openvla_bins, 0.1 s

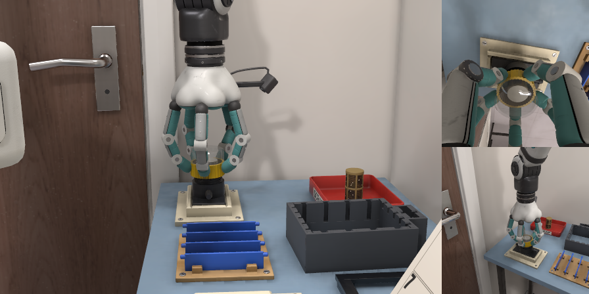R -21 23 863, 2 97 24, -67 19 -72, 46, tips 0 -30 146, 30 -10 146, 18 26 145, -18 25 146, -28 -9 145. Camera 307, -1 -97 -24

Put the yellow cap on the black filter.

128 128 128 128 167 137 50 128 128 128 128 128 128 128 128 128 128 128 128 128 128 128
